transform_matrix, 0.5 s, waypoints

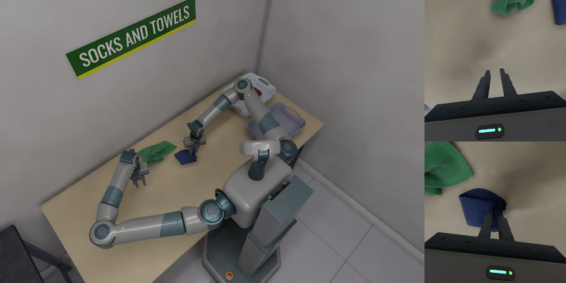R 532 -15 20, 6 14 -99, -38 -91 -15, 16. L 505 358 141, 0 0 -100, -36 -93 0, 28. Base. Camera -237 527 1487, 42 -39 -82, -66 -75 1
right matrix: 0.924 -0.378 0.057 0.532 -0.382 -0.913 0.141 -0.015 -0.001 -0.152 -0.988 0.020; gripper: 0.016
left matrix: 0.933 -0.360 0.003 0.505 -0.360 -0.933 -0.002 0.358 0.004 0.001 -1.000 0.141; gripper: 0.028
base: 0.000 0.000 0.000

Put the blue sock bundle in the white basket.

right matrix: 0.925 -0.378 0.049 0.534 -0.381 -0.915 0.131 -0.009 -0.005 -0.140 -0.990 0.014; gripper: 0.006
left matrix: 0.933 -0.360 0.002 0.506 -0.360 -0.933 -0.003 0.359 0.003 0.002 -1.000 0.141
